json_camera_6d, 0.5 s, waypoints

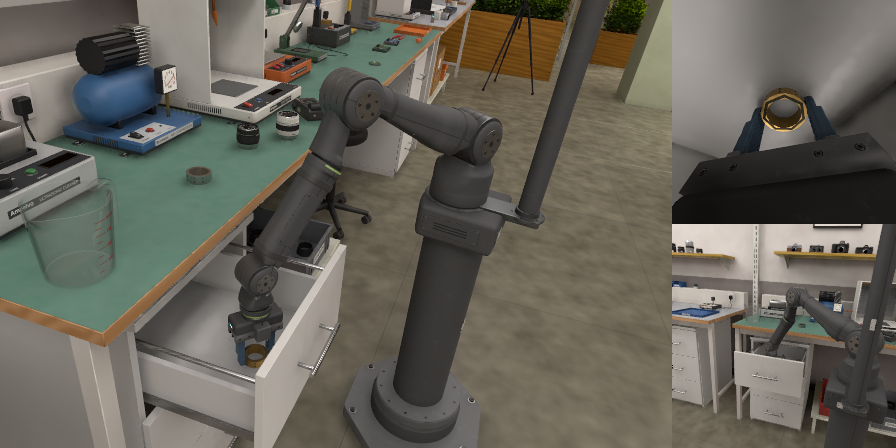R -184 296 1146, -9 86 50, 85 -19 49, 57. Camera 1424, 9 -86 -50
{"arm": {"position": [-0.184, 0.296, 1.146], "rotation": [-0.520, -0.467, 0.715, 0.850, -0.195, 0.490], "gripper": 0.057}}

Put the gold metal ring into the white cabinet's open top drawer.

{"arm": {"position": [-0.184, 0.298, 1.147], "rotation": [-0.520, -0.467, 0.715, 0.849, -0.194, 0.491], "gripper": 0.083}}
